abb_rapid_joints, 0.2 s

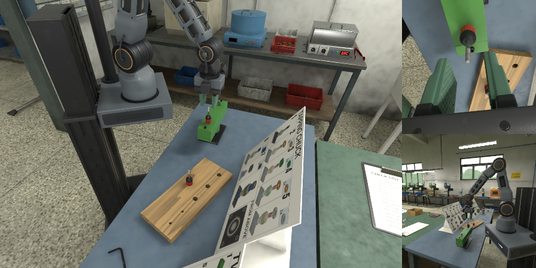R joints 39 7 135 0 37 -93, 303 -197 205, 0 -1 -100, 81 -58 1, 33. Torso joints 587. Base. Camera 80 -898 645, 21 75 -63, 97 -26 1
MoveAbsJ [39.0,7.4,134.7,-0.3,37.4,-93.2], vmax, fine, tool0;
g_MoveTo 33.2;
Set_torso [586.7];
Set_base [0.0,0.0,0.0];

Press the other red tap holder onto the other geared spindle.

MoveAbsJ [43.1,6.5,133.7,0.2,40.0,-94.5], vmax, fine, tool0;
g_MoveTo 41.2;
